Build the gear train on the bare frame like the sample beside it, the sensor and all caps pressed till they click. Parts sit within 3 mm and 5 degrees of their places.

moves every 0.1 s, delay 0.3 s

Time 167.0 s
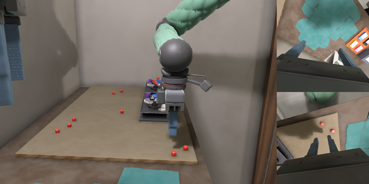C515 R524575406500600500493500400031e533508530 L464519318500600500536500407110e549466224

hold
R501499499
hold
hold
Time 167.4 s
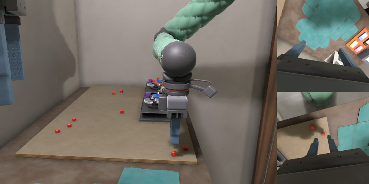C515 R524575400500600500493500400031e532515525 L464519318500600500536500407110e549466224

hold
R501499500
hold
R501499500
hold
R501499500
hold
R501500500
R501507498e497502497
R502514498
R502519498
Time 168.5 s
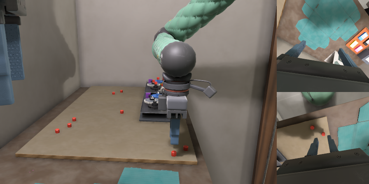C515 R524576400500600500493500400031e532515525 L464519318500600500536500407110e549466224

R501519498
R501515499
R502508499
R502503499
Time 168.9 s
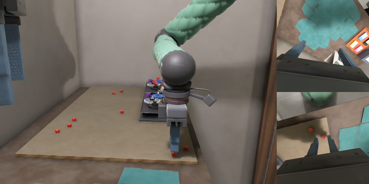C515 R524584399500600500493500400031e533517524 L464519318500600500536500407110e549466224

hold
hold
R501499500500500500469
hold
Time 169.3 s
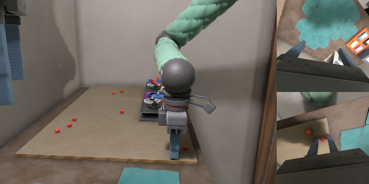C515 R524586399500600500493500400031e534518524 L464519318500600500536500407110e549466224

hold
hold
hold
hold
hold
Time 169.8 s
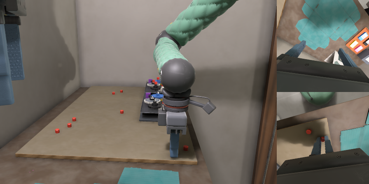C515 R524586399500600500493500400013e534518524 L464519318500600500536500407110e549466224

hold
R501490501
R500481505
R499473517
R497470531
R496472544
R495478551
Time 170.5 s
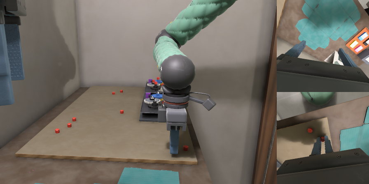C515 R524581401500600500493500400013e533513527 L464519318500600500536500407110e549466224

R495485553
R494489553
R494492555
R494494555
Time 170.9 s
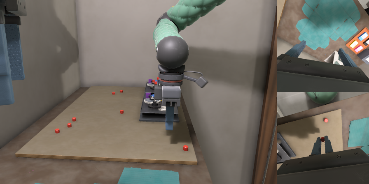C515 R521571419500600500493500400013e537488544 L464519318500600500536499407110e549466224

R494494556
R494493554
R495494551
R495494550
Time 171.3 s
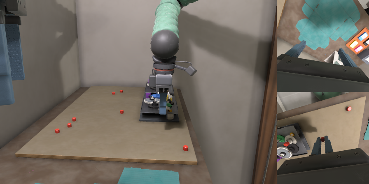C515 R518569442500600500493500400013e543456555 L464519318500600500536500407110e549466224

R496496541
R497496532e507472500
R498497522e506484501
R500497514e504494500
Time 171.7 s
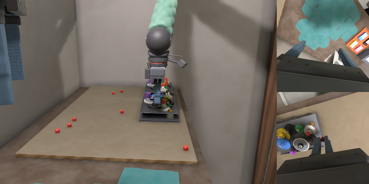C515 R515567463500600500493500400013e548431557 L464519318500600500536500407110e549466224

R501498506e500500500
Re498504500
hold
hold
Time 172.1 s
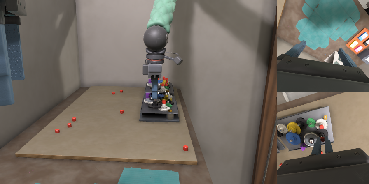C515 R514566472500600500493500400013e550424557 L464519318500600500536500407110e549466224

hold
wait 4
R502500500
R503501500
R503503500
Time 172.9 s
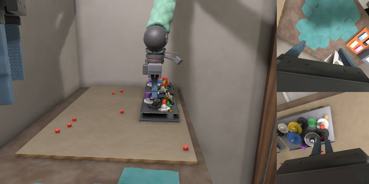C515 R514566472500600500493500400013e550424557 L464519318500600500536500407110e549466224

R502505500
R501505500
R501503500
R501503499
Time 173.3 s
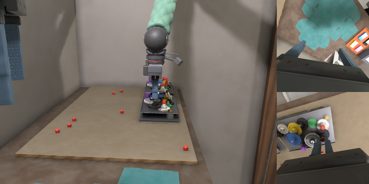C515 R515568472500600500493500400013e550426557 L464519318500600500536500407110e549466224

R501502499
hold
hold
hold
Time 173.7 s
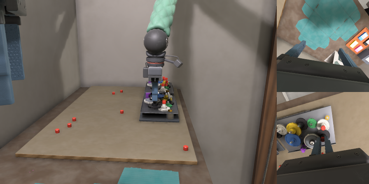C515 R514569472500600500493500400013e549427557 L464519318500600500536500407110e549466224

R501501499500500500510
R501501499500500500508
hold
hold
R502494499
